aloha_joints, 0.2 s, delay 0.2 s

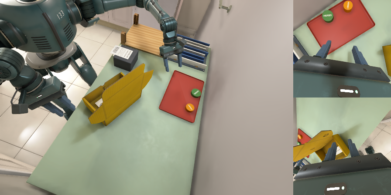R joints 95 46 -66 108 -93 95 -93, 487 -167 1060, 38 18 -91, -38 -86 -33, 36. L joints 105 65 -99 91 87 -63 4, 584 369 978, 53 -10 -84, -37 -92 -13, 67. Torso joints 317. Base. Camera 804 -179 1554, -28 44 -85, 72 68 12
[1.830, 1.134, -1.726, 1.589, 1.518, -1.096, 0.069, 0.61, 1.651, 0.812, -1.150, 1.877, -1.621, 1.657, -1.624, 0.33, 0.317, 0.000, 0.000, 0.000]

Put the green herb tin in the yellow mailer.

[1.721, 0.801, -1.720, 1.096, 1.333, -0.961, 0.505, 0.61, 1.651, 0.812, -1.150, 1.876, -1.620, 1.657, -1.625, 0.33, 0.317, 0.000, 0.000, 0.000]
